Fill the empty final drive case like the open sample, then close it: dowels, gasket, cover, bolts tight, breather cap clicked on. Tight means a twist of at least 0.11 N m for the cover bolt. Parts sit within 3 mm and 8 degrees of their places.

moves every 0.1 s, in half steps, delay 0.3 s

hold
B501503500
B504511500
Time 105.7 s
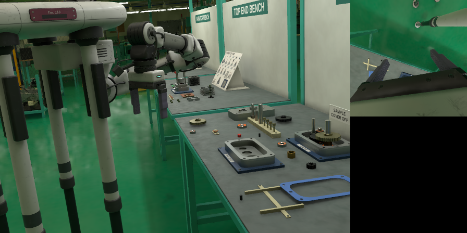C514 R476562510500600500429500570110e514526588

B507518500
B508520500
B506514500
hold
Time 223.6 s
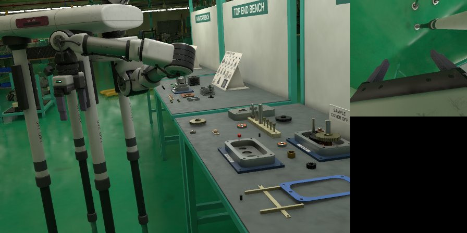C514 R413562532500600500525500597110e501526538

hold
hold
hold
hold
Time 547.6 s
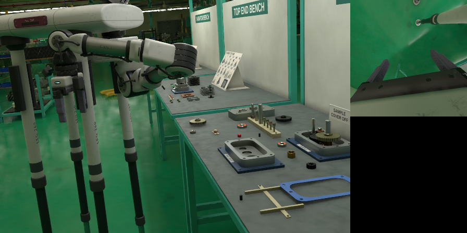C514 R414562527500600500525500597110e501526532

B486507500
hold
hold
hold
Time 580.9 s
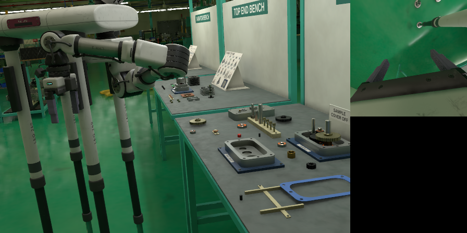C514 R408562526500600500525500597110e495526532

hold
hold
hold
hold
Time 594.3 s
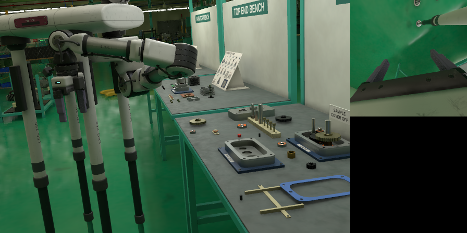C514 R414562527500600500525500597110e502526532

hold
hold
hold
hold
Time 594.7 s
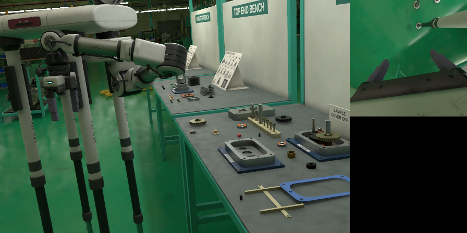C514 R406562532501600500525500597110e494526537

hold
hold
hold
B503499500
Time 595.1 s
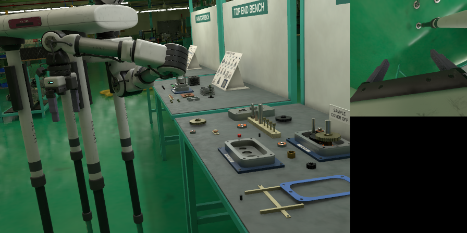C514 R407562531500600500525500597110e495526537

B512495500
B520491500
B521491500
B513495500
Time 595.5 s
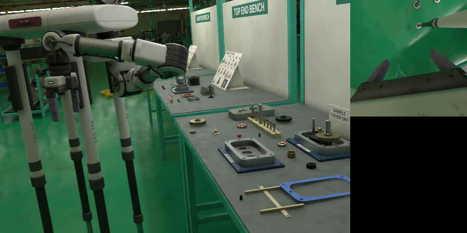C514 R408562531501600500525500597110e495526536

hold
hold
hold
hold
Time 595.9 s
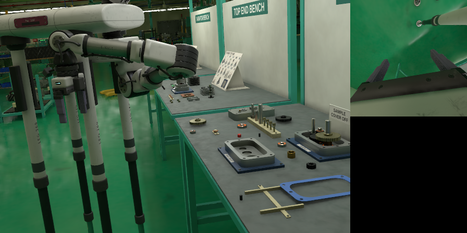C514 R415562526500600500525500597110e502526531

hold
hold
hold
hold
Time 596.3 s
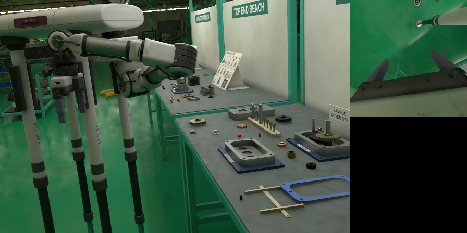C514 R414562526500600500525500597110e501526531

B497501500
B489506500
B481510500
B480511500
hold
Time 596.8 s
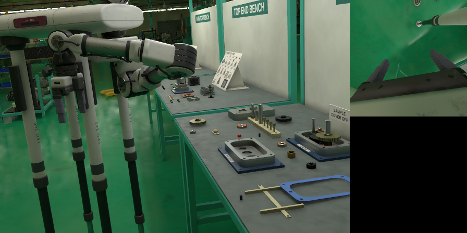C514 R413562527500600500525500597110e500526533

hold
hold
hold
hold
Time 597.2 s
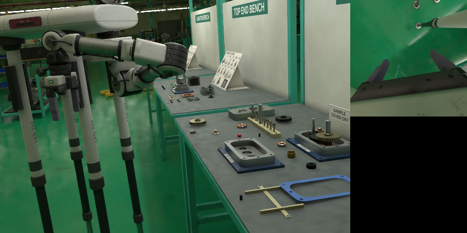C514 R407562532501600500525500597110e495526537

hold
hold
hold
hold
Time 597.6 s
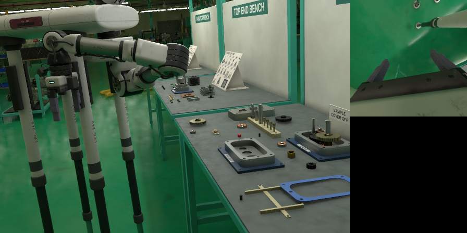C514 R408562531500600500525500597110e496526537

B504499500
B512495500
B521491500
B521491500
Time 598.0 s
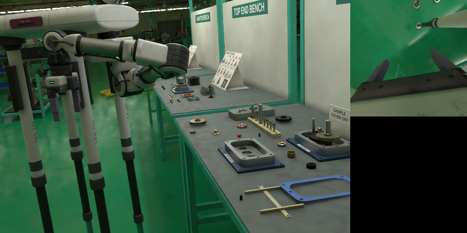C514 R409562531500600500525500597110e496526537

hold
hold
hold
hold
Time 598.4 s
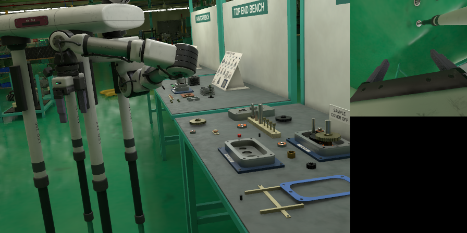C514 R416562526500600500525500597110e502526532

hold
hold
hold
hold
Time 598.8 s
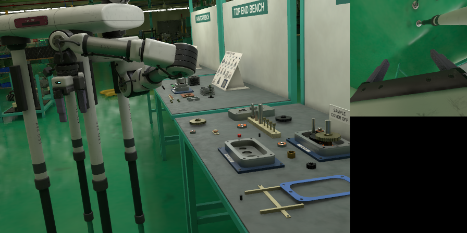C514 R415562526500600500525500597110e502526532

hold
B503498500
B512494500
B521489500
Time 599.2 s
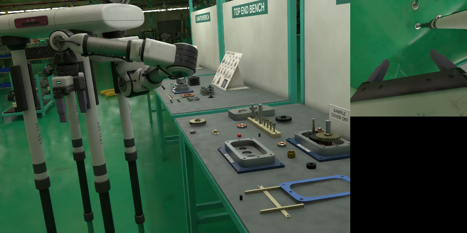C514 R415562526500600500525500597110e502526532

B522489500
B513493500
hold
hold
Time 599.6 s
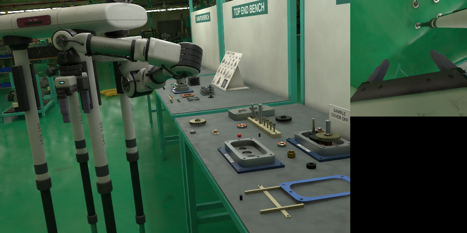C514 R420562522500600500525500597110e506526528

hold
hold
hold
hold
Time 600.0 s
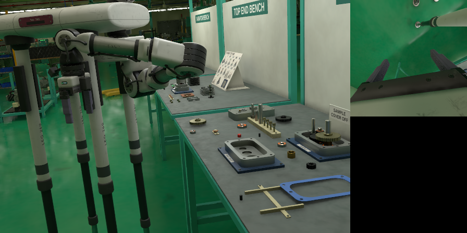C514 R421562521500600500525500597110e508526526

B497501500
B488505500
B478510500
B476511500
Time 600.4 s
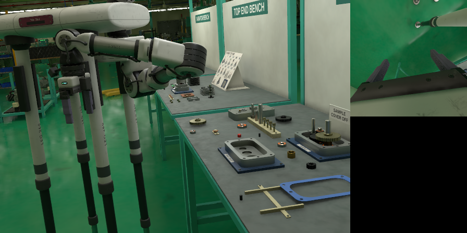C514 R421562521500600500525500597110e508526526

B485507500
hold
hold
hold
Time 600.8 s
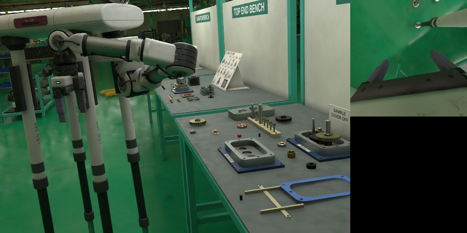C514 R413562527501600500525500597110e502526531

hold
hold
hold
B498501500
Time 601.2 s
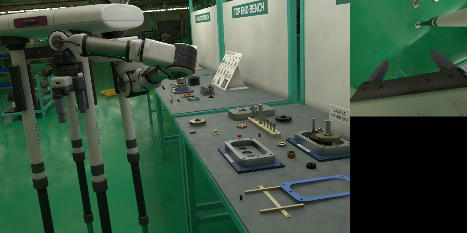C514 R414562526500600500525500597110e501526532

B491505500
B481510500
B478512500
B484509500
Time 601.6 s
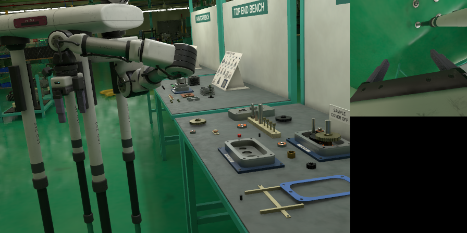C514 R414562527500600500525500597110e501526532

hold
hold
hold
hold
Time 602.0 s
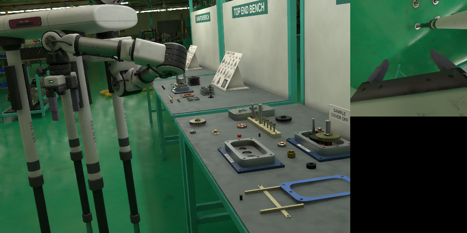C514 R407562533501600500525500597110e495526538

hold
hold
hold
B504498500
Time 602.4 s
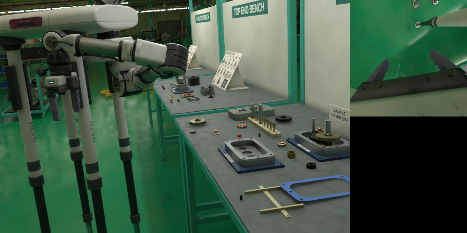C514 R407562533500600500525500597110e495526538

B514493500
B522488500
B522488500
B513494500
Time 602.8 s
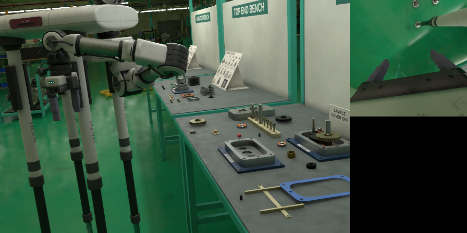C514 R409562531501600500525500597110e497526536

hold
hold
hold
hold
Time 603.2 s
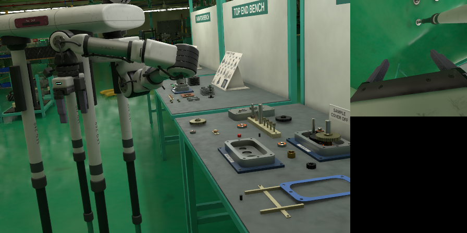C514 R415562525500600500525500597110e502526531

hold
hold
B497501500
B488505500
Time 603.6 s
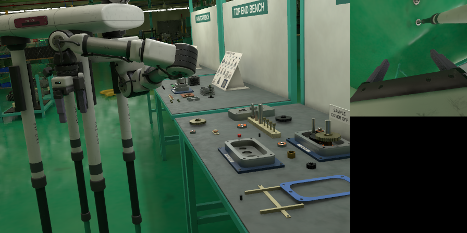C514 R415562526500600500525500597110e502526532

B479510500
B478510500
B487506500
hold
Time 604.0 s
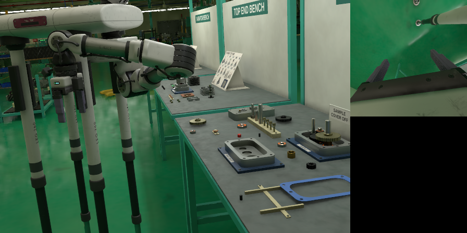C514 R412562528500600500525500597110e500526533

hold
hold
hold
hold
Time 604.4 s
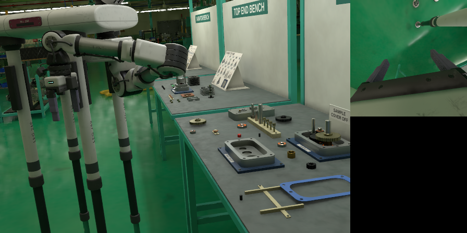C514 R408562532500600500525500597110e495526537

hold
hold
hold
B503498500
